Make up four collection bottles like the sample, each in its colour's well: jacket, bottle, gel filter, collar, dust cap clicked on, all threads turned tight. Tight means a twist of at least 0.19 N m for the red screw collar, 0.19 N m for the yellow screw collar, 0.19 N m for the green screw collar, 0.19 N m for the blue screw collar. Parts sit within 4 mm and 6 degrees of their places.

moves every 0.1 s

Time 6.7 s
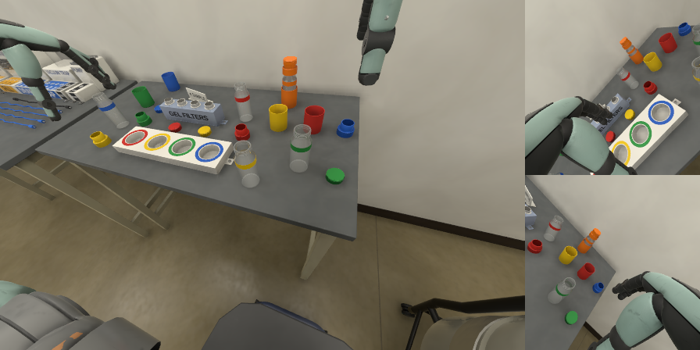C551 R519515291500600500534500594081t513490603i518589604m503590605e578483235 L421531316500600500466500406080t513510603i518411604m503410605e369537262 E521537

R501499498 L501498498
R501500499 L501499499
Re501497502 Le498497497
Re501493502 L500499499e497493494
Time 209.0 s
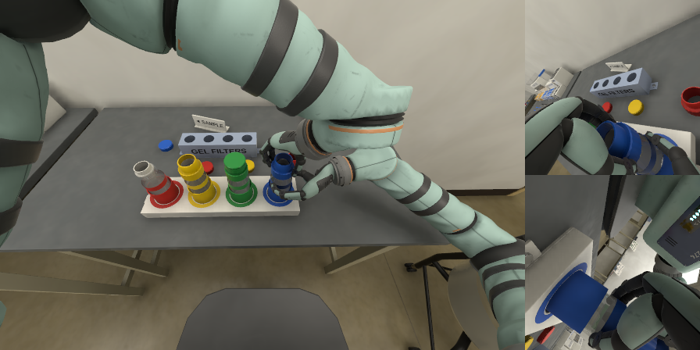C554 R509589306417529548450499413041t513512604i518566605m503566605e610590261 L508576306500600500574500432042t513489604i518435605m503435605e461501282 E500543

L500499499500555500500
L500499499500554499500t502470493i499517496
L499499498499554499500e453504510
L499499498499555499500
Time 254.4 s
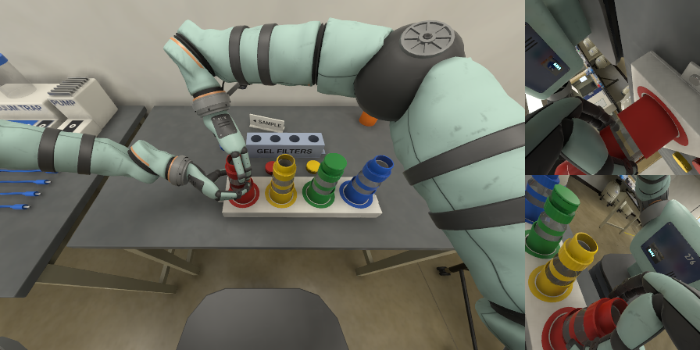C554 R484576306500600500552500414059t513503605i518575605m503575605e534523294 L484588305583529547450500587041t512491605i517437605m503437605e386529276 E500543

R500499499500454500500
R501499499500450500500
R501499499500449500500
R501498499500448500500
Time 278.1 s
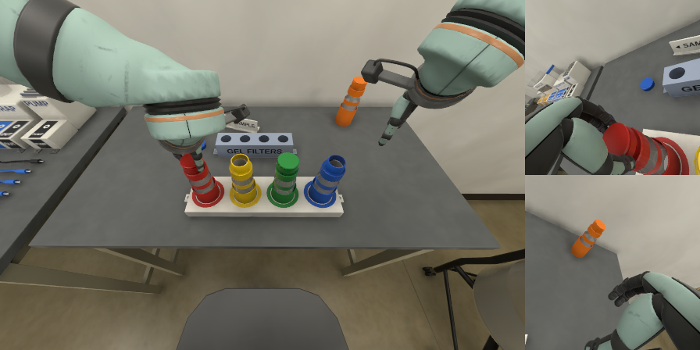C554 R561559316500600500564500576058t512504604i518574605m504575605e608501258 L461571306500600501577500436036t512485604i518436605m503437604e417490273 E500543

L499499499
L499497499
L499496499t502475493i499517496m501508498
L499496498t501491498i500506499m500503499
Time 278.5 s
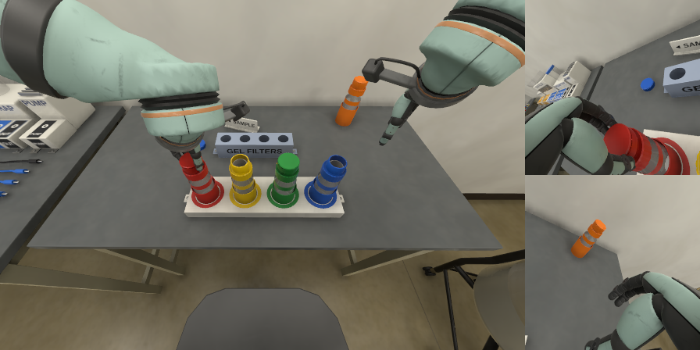C554 R561559315500600500565500576058t512504604i518574605m504575605e608501257 L461570305500600500577500436036t512486605i518436605m503437605e417489271 E500543

L499496498t500501500i500499500m500500499
Lt500501500m500499500
L500498499t500501500i500498500m500498500
Lt500501500i500498500m500498500
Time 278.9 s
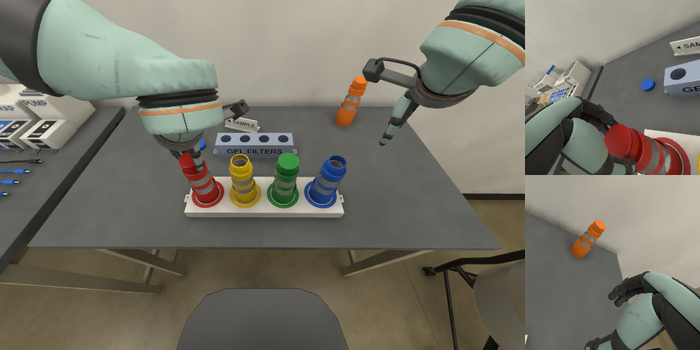C554 R561559315500600500564500576058t512504604i518574605m504575605e608501257 L461570305500600500577500436041t512489604i518434605m503435605e417489271 E500543

Lt500505500i500494500m500494500
Lt500507500i500492500m500492501
Lt500505500i500495500m500495501
Lt501502500i500499500m501498500
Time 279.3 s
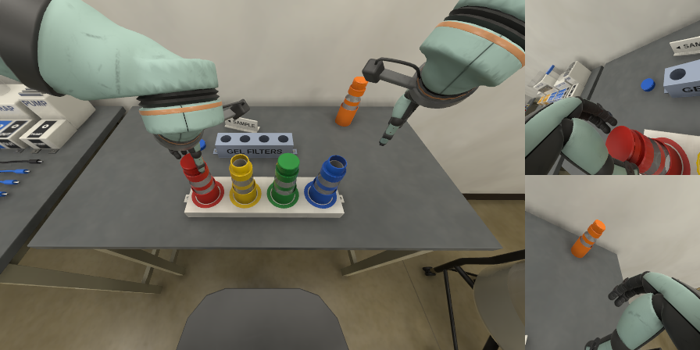C554 R561559315500600500564500576058t512504604i518574605m504575605e608501257 L461570305500600500577500436054t512494605i518427605m503428605e417489271 E500543

Lt501500500
L499498499t500502500i500498500m500497500
R498499502500501500500 L499494499
R495500506500502500500 L500488502t500501500m500498500
R489503514500506500500 L503482512500502500500
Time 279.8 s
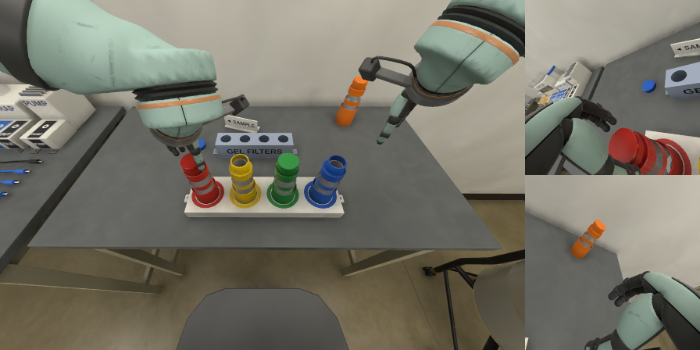C554 R560559317500600500566500575058t512504604i518574605m504575605e606500259 L461567306500600500577500436058t512496605i518425605m503425605e416488270 E500543

R483509523500509500500 L506479523500504500500
R478517527500511500500 L507487536500506500500
R475523526501512500500 L506499545501508500500
R473527522501513500500 L501512547501508500500
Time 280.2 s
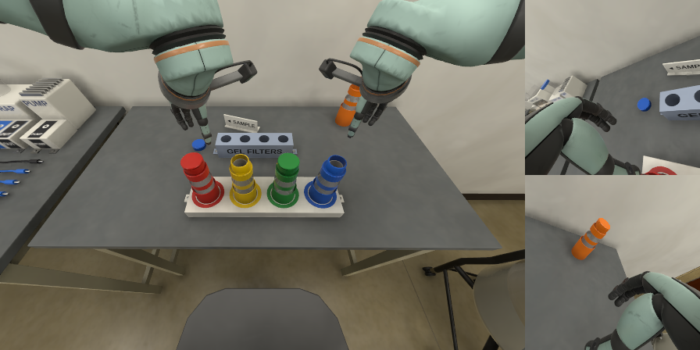C554 R551567328500600499577500564058t512504604i518574605m504575605e593500274 L464562321500600499571500430058t513496605i518425605m503425605e419490273 E500543

R471528518501513500500 L495522544501508499500
R469528514501513500500 L489529539501508499500
R468528510501513500500 L485532535501508500500
R467528505500513500500 L481534532501508500500
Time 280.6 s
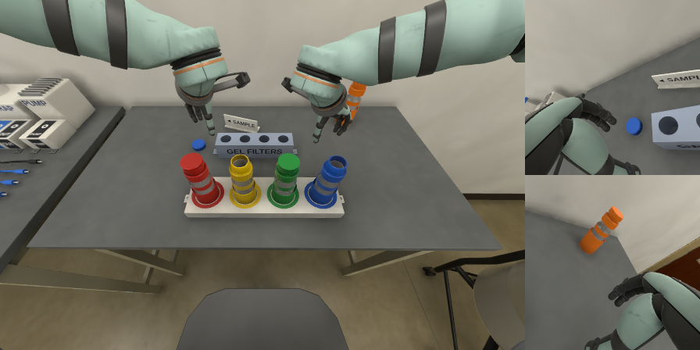C554 R538580335500600500589500546058t512504604i518574605m504575605e575507287 L460574339500600499562499422058t513496605i518425605m503425605e419499281 E500543

R466528501500513501500 L477534530501507499500
R466528498501512501500 L473534528501506499500
R467528495501511500500 L472535525501506500500
R469527492500511500500 L474536519501506500500
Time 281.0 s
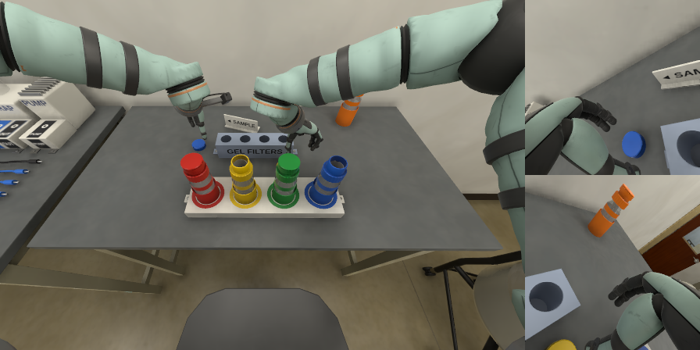C554 R523594335500600500596500528058t512504604i518574605m504575605e558517295 L449590352500600499554499416058t513496605i518425605m503425605e413511286 E500543

R472524490500509501500 L478534514501504500500
R481516492501506501500 L487525507501502500500
R491508495501503500500 L497513501
R498502497500501500500 L501504498
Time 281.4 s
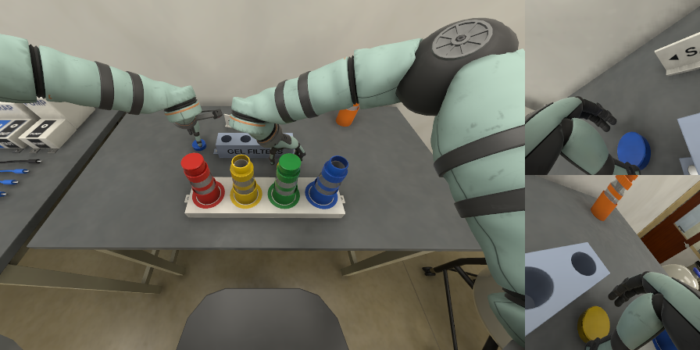C554 R514602332500600500598500518058t512504604i518574605m504575605e550524297 L443602357500600500551500414058t513496605i518425605m503425605e411518289 E500543

L501500498
hold
R501499499
hold
hold
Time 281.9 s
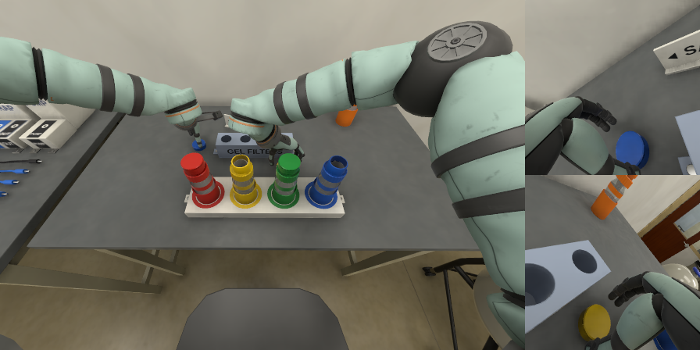C554 R514602332500600500598500518058t512504604i518574605m504575605e549525297 L442602357500600500551500414058t513496605i518425605m503425605e411519289 E500543

R502498499 L502498499
R503499499
R503499499 L502498499
hold
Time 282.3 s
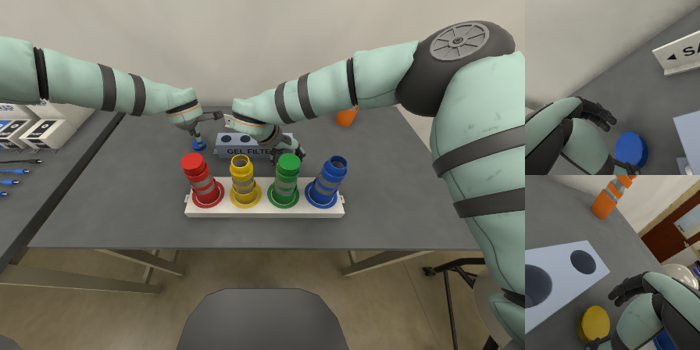C554 R514602332500600500598500518058t512504604i518574605m504575605e550525298 L443602357500600500551500414058t513496605i518425605m503425605e411519289 E500543

hold
hold
R501501499
R501504500
R501508500
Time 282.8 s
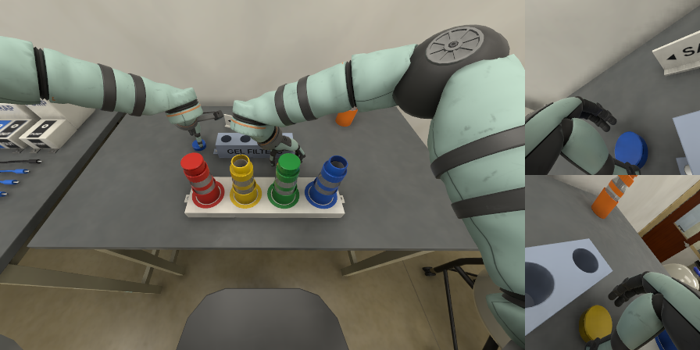C554 R514604332500600500598500518058t512504604i518574605m504575605e550526298 L443602357500600500551500414058t513496605i518425605m503425605e411519289 E500543

R500511500t501503500i500497500m500497500
R500510499t501505500i500494500m500495500
R501506499m500495500
Rt500505500i500495500m500495500
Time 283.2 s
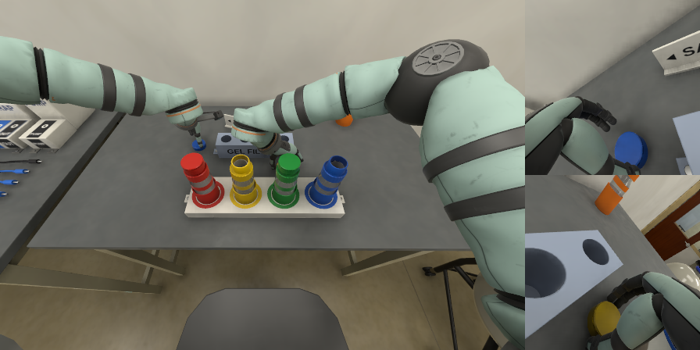C554 R514608332500600500598500518049t513508604i518569605m504570606e549529298 L443602357500600500551500414058t513496605i518425605m503425605e411519289 E500543

Rt500505500i500495500m500495500
Ri500495500m500495500
Rt500504500i500495500m500495500
Rt500499500i500498500m500494500
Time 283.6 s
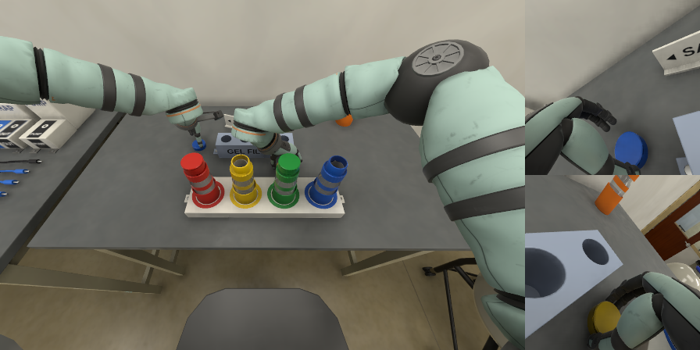C554 R514608332500600500598500518041t513511605i518564605m504565606e549529299 L443602357500600500551500414058t513496605i518425605m503425605e411519289 E500543

Rt501511499i499494499m500497499
Rt502525495i499487497m500494498
Rt503535490i499481495m500491497
Rt502529492i499483496
